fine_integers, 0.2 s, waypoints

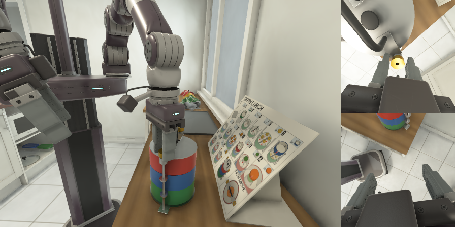R 478 -73 1142, 3 39 -92, 100 -9 0, 94. L 556 114 1053, 0 0 -100, 100 -9 0, 34. Base. Camera 820 -72 1250, -75 59 -30, 61 79 1
47847,-7253,114201,-20965,-19177,-4248,9400,55559,11428,105295,23237,21134,-61,3407,0,0,0

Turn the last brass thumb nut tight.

47852,-7251,114198,-20974,-19184,-4233,9400,55510,11419,105294,17865,25790,58,3406,-10,3,0
